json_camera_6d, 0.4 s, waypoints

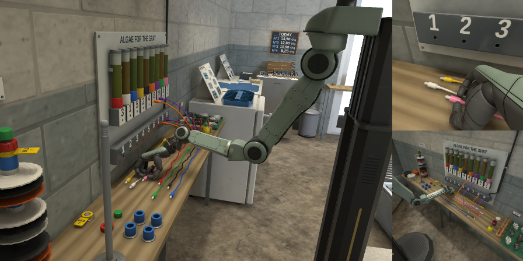R -223 217 1380, -20 96 -20, -96 -15 24, 3, tips 22 41 129, 24 75 129, 8 52 89, -14 49 79. Camera 1400, 5 -95 -31
{"arm": {"position": [-0.223, 0.217, 1.380], "rotation": [-0.200, -0.235, -0.951, -0.960, -0.149, 0.239], "gripper": 0.003, "thumb": [0.022, 0.041, 0.129], "index": [0.024, 0.075, 0.129], "middle": [0.008, 0.052, 0.089], "ring": [-0.014, 0.049, 0.079]}}

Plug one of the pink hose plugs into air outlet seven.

{"arm": {"position": [-0.222, 0.223, 1.381], "rotation": [-0.206, -0.239, -0.949, -0.960, -0.136, 0.243], "gripper": 0.000, "thumb": [0.022, 0.046, 0.129], "index": [0.024, 0.077, 0.130], "middle": [0.008, 0.052, 0.089], "ring": [-0.014, 0.048, 0.079]}}
